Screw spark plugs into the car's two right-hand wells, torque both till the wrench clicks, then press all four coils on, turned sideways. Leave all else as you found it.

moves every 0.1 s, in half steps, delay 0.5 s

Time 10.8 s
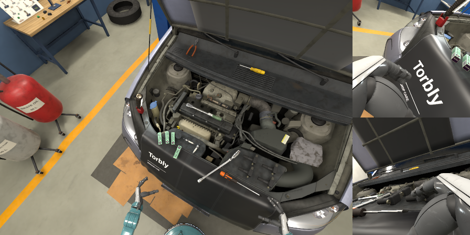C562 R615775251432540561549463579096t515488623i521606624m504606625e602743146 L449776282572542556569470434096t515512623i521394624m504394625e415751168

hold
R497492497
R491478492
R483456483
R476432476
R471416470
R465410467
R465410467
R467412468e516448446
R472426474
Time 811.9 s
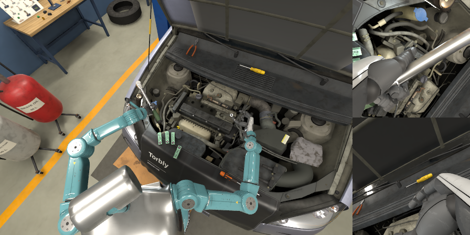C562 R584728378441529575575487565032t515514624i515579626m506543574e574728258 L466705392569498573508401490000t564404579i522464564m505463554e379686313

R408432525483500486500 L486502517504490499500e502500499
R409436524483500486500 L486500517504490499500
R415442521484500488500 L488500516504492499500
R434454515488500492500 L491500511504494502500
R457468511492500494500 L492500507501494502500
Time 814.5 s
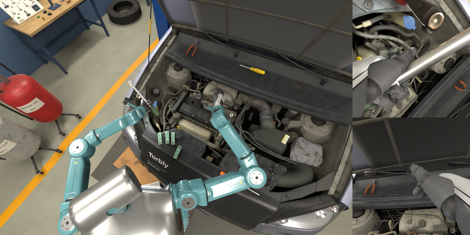C562 R539697389451562562572490568000t560600576i523593611m505604619e578698283 L458707402555488582504402483000t565404579i522464564m505463554e379689313

R500498500502498499500
R500496503503496495500
R501492504506494492500
R501490504508492488500
R502488506511490485500
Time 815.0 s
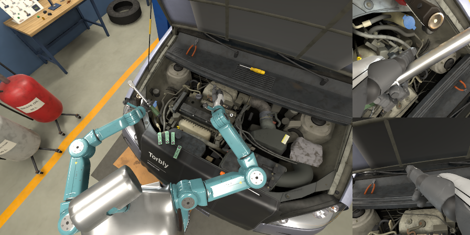C562 R539697389451562562572490568000t564596580i523581605m505584611e578698283 L458707402555488582504402483000t565404579i522464564m505463554e379689313

R502486509514488480500
R504484510516486476500
R504482510520484472500e500514500 Le504496499
R505480512522484467500e497516500
R503478513525484462500e498512501
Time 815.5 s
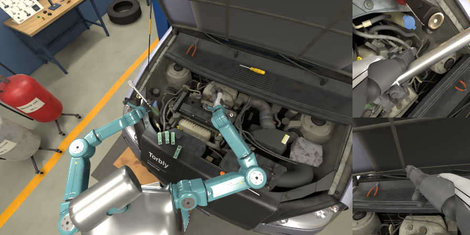C562 R539696390452562562568481571000t564595580i523581605m505584611e578698283 L458707402555488582504402483000t565404579i522464564m505463554e379689313

R501480513527482458500e497514500
R498478513530482455500e497518503
R498474513532484451500e497516505
R495474512535484446500e497518505
R491474511538484443500e497514508
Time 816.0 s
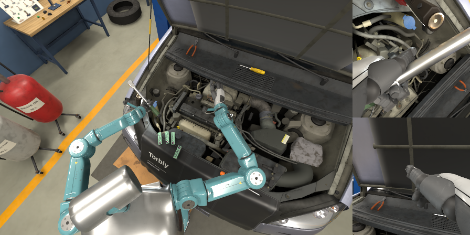C562 R541691394460563567549453574000t564595580i523581605m505584611e578700282 L458707402555488582504402483000t565404579i522464564m505463554e379689313

R488474511541486440500e497514508
R481474509545488436500e493520514
R475468508550488435500e492520518
R469468504553490433500e493512517
R462470502554492431500
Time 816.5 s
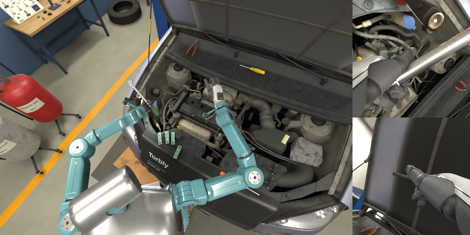C562 R540685398476556579509420559000t564595580i523581605m505584611e577704283 L458707402555488582504402483000t565404579i522464564m505463554e379689313

R455470497559494430500
R448466492563494432500e488512526
R441468488567496434500e488502529
R438466480571496435500e488498529
R434472476575496437500e487500530
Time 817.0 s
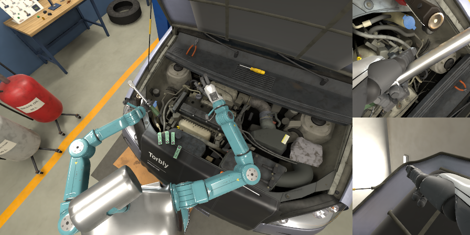C562 R535676401492526596452414519000t564595580i523581605m505584611e576708287 L458707402555488582504402483000t565404579i522464564m505463554e379689313

R429478474579496439500e482500537
R425486475582496439500e477500544
R416496477582496439500e470502553
R406510484582492439500e460500561
R399524490578490437500e453494568
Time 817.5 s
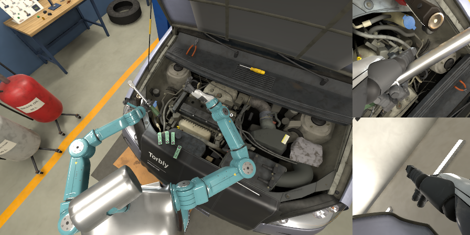C562 R519665398488471595411461476000t564595580i523581605m505584611e573710294 L458707402555488583504402483000t565404579i522464564m505463554e379689313

R398536496571488435500e449488566
R403546502562486435500e445480564
R412550508555486436500e444472560
R421552510551486437500e445466553
R431552512547486438500
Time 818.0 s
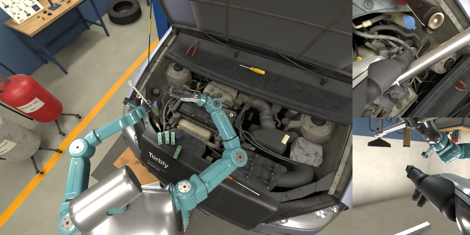C562 R496663391453428552412536470000t564595580i523581605m505584611e566710306 L458707402555488582504402483000t565404579i522464564m505463554e379689313

R445548513541486438500
R459544514537488439500
R472536517534490441500
R483530517529492445500
R492522518525494449500
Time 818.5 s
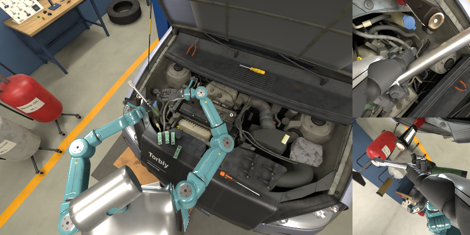C562 R471677391413452507452587496000t564595580i523581605m505584611e551704323 L458707402555488583504402483000t565404579i522464564m505463554e379689313

R500516516521494455500
R505510512518496457500
R508506512515498463500
R509500511512498468500
R509498508509498476500e477484504
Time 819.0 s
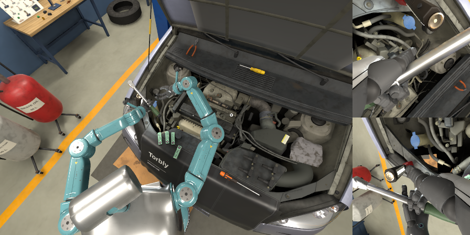C562 R462689394401504489501597523000t564595580i523581605m505584611e538693331 L458707402555488582504402483000t565404579i522464564m505463554e379689313

R507496505507500483500
R504498502504500489500
R503500500502500493500
hold
hold
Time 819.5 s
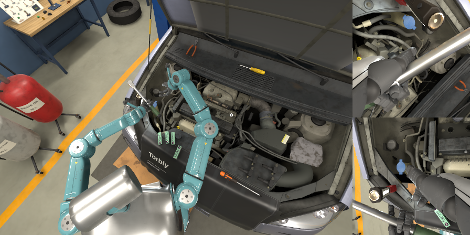C562 R464692398408538489532587537000t564595580i523581605m505584611e530683333 L458707402555488582504402483000t565404579i522464564m505463554e379689313

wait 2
B499499497
B499497494
R502498499 L502496499 B498496492
B498495490
B497493487
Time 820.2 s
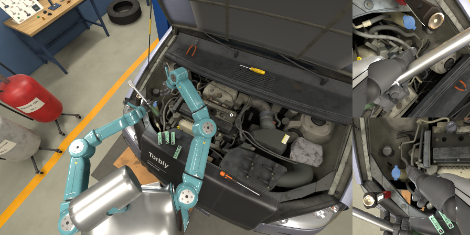C562 R465693399411545490538584539000t564595580i523581605m505584611e528681334 L458707402555488582504402483000t565404579i522464564m505463554e379689313

B497492486
B496492485
B496492484
B496492483
B497492483
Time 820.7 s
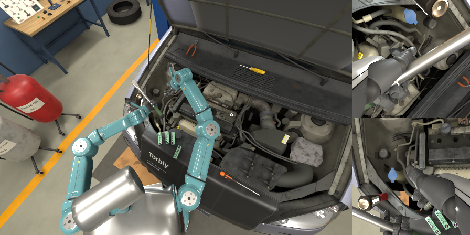C562 R472692398411545492539584538000t564595580i523581605m505584611e531681331 L465707401558488581503402483000t565404579i522464564m505463554e382689315

B497493485
B497493486
B497494488
B498495490
B498496492
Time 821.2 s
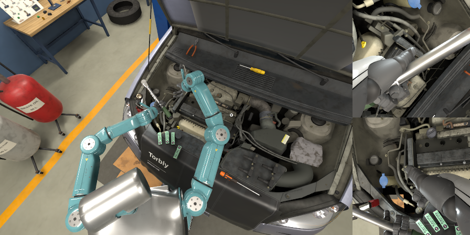C562 R486692395411545498541584536000t564595580i523581605m505584611e542681325 L480707398562488577502402482000t565404579i522464564m505463554e392689317

B499497495
B499499498
hold
hold
hold
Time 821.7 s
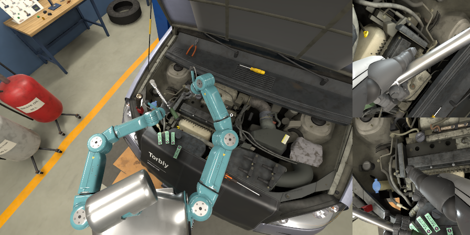C562 R498692392411545502543584534000t564595580i523581605m505584611e550681320 L491707396566488574501402482000t565404579i522464564m505463554e400689319

hold
hold
hold
hold
hold
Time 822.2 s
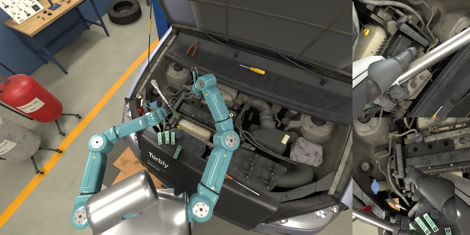C562 R499692392411545503543584534000t564595580i523581605m505584611e551681318 L492707396566488574501402482000t565404579i522464564m505463554e401689319

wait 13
B499499497
B493494484
B484488467
B478484455
B478484453
B483487463
B491494481
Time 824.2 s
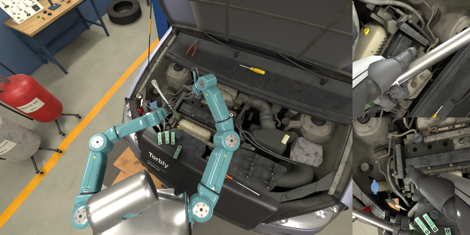C562 R500693391411545503544584533000t564595580i523581605m505584611e552681318 L493707395567488573501402482000t565404579i522464564m505463554e402689319

B496495488
B496488477
B493479460
B490474450
B490475452
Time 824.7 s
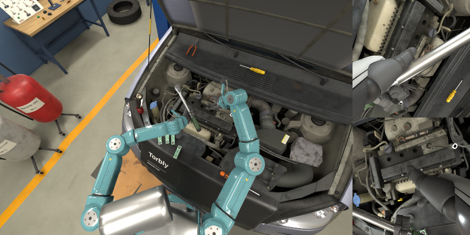C562 R532692373412545517548584527000t564595580i523581605m505584611e571681294 L526706377577488563499402482000t565404579i522464564m505463554e423689317

B492481465
B496491483
B499493487
L493498504500500503500 B499487475
B498478459
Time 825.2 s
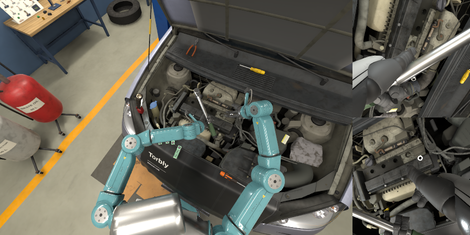C562 R560693359415545528551584520000t564595580i523581605m505584611e586681278 L554707365584488552496402483000t565404579i522464564m505463554e441689317

B497474452
B497476457
B498485473
hold
hold
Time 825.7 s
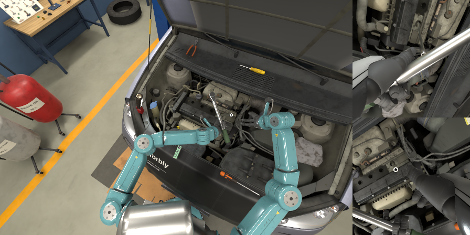C562 R577693348418545535553583515000t564595580i523581605m505584611e598681262 L572707355589488544495402484000t565404579i522464564m505463554e458689317

hold
hold
hold
hold
hold
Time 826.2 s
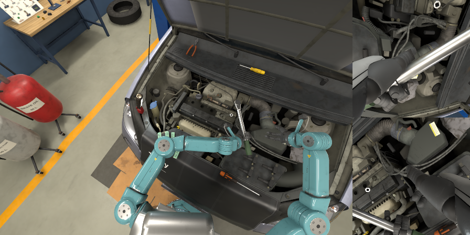C562 R600692333422545544554584510000t564595580i523581605m505584611e612681243 L596707339593488535493402484000t565404579i522464564m505463554e481689314

hold
hold
hold
R500508500e501510502 L500506500e501518502
R500524500e504528505 L500522500e502548509
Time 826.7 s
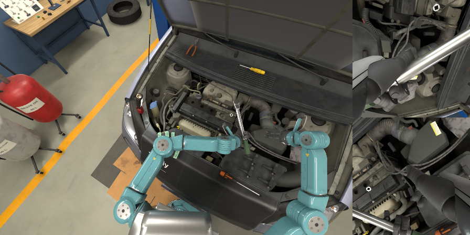C562 R599692333422545544554584510000t564595580i523581605m505584611e612681244 L595707340593488535493402484000t565404579i522464564m505463554e480689315

R501540502e508548506 L501540502e503570513
R501550504498500501500e512560508 L503550503500500503500e505578514
R501558502e515564505 L501554502e505580514
R499558498e517564501 L499554498e505578514
R499550498e515560502 L499548498e505570514
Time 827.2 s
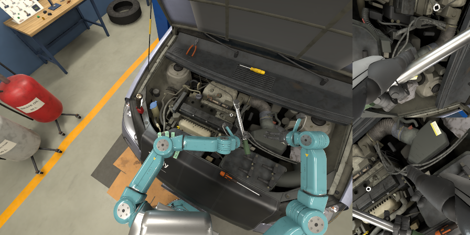C562 R599694333422545544554584510000t564595580i523581605m505584611e612682244 L595708340593488535493402484000t565404579i522464564m505463554e480690315

R499546498e514558504 L500544497e506566513
R499542498e514556504 L502540499e506562513
R499542498e514556504 L500540497e506564513
R500538497e514554507 L500534497e506564513
R499526496e511546506 L499524496e508554512
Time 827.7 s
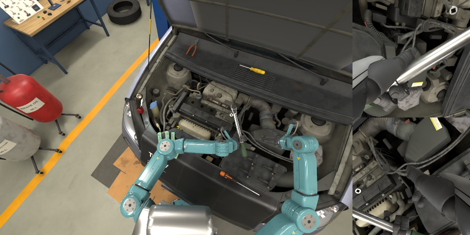C562 R600708334422545544554584509000t564595580i523581605m505584611e616697245 L595722340593489535494401485000t565404579i522464564m505463554e481711319

R499508496502500499500e507526505 L499506496504500502500e507534505
R496498495 Le504512499
hold
R499502498 L500500497
hold
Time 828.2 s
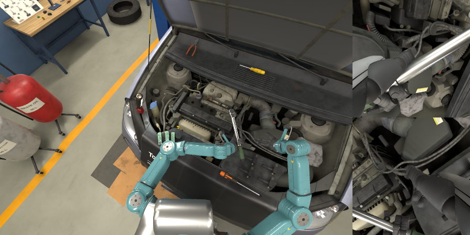C562 R600719334422545544554584509000t564595580i523581605m505584611e619712247 L595734340593489535493401485000t565404579i522464564m505463554e482730322

hold
R498504504 L500498500
R498512510 L500500500
R500524521 L501502502500500503500
R501534528 L503504500
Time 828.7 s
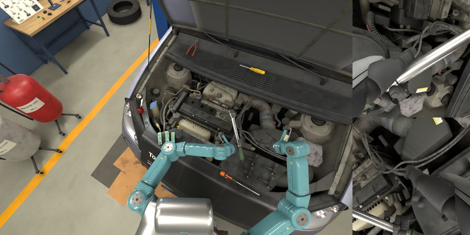C562 R600720333422545544554584510000t564595580i523581605m505584611e620715247 L595734340593488534493402484000t565404579i522464564m505463554e483734323

R501540534 L504504502
R499542535 L504504502
R500542537 L504504502500500503500
R500544537 L504504502
R500544537 L504502502500502503500
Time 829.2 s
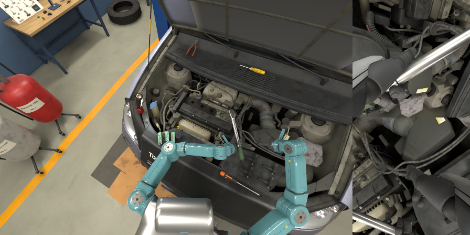C562 R599723336422545544554584510000t564595580i523581605m505584611e620716248 L596734340593488535493401484000t565404579i522464564m505463554e483735323

R500544537 L504502502
R500540537 L504502502
R501538534 L503504500
R500530527 L503502500
R499522517
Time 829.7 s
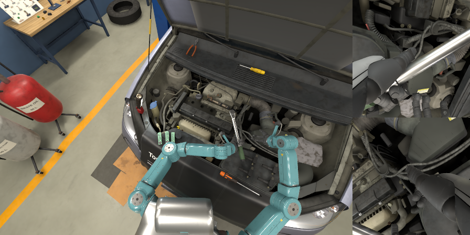C562 R600734346422545544554584510000t564595580i523581605m505584611e616720254 L597736341593488535493401485000t565404579i522464564m505463554e484735322

R499510508 L500498500
hold
hold
hold
hold
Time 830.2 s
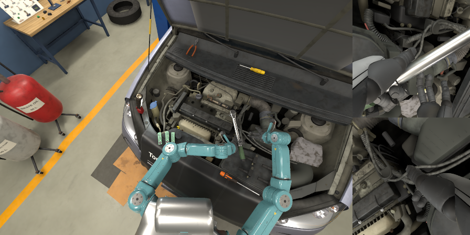C562 R600744355422545544554584510000t564595580i523581605m505584611e610722261 L598737341593489534493401486000t565404579i522464564m505463554e485736322

R498502501501500502500 L490498498501506504500
R497504503501500504500 L480498496501512504500
R493508504504500507500 L463498495500522506500
R491510505505498509500 L451498492501530507500
R491512505504498510500 L442498495501536507500
R490512506504500510500 L439498497501538507500
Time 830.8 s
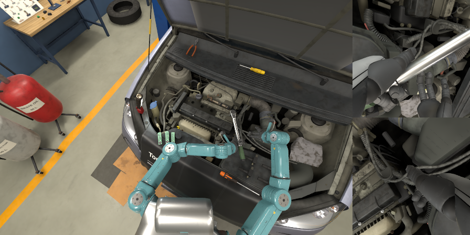C562 R600745355422545544554584510000t564595580i523581605m505584611e609723262 L598738341594489533493401486000t565404579i522464564m505463554e485736322

R490512506505500512500 L438498502501538507500
R490514506505500512500 L440496505502540509500
R491514508505500512500 L440494510502540509500
R491512508505500512500 L440494513501540507500
R490512506504500510500 L441494517501540507500
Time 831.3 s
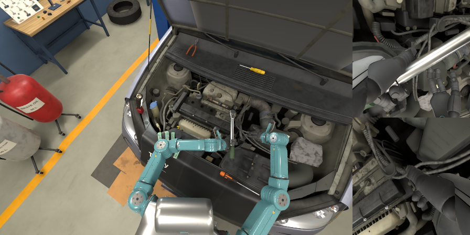C562 R598747357419538545548587513000t564595580i523581605m505584611e609725262 L587738339599492511493401488000t565404579i522464564m505463554e472737327

R490512506504500510500 L443494520501540507500
R490514506504498510500 L447494525502538506500
R491512505504498510500 L452494524501534504500
R494508505504500507500 L463492519501526504500
R497506503502500506500 L475494511503518503500
